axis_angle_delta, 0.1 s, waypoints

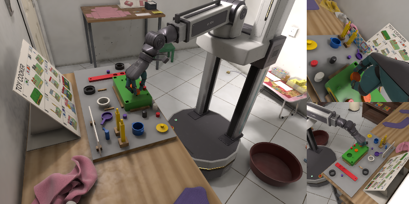R 661 53 936, 0 0 -100, 100 9 0, 23, tips 14 27 122, 24 64 123, 6 67 123, -7 29 64, -17 31 57. Base. Camera 1080 712 1473, -49 -62 -61, -81 59 4

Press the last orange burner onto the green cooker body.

position: 0.0 0.0 0.0; gripper: 0.8; thumb: 0.4 2.6 -1.0; index: -0.3 -1.5 -0.4; middle: 0.0 -1.2 -0.4; ring: 0.0 -0.1 -0.1; little: 0.1 0.0 0.1
base: 0.1 0.0 0.0
